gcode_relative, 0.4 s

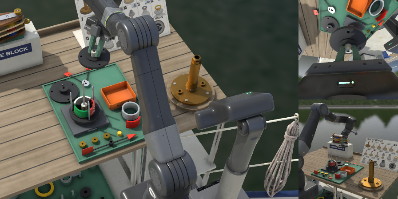R 649 9 278, -19 36 -91, -88 -47 0, 23. Base. Camera -602 515 1580, 56 -34 -76, -46 -89 6

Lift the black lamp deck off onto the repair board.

G91 G1 X54.9 Y-58.5 Z-63.9 A0.0 B0.0 C0.0 S0.0
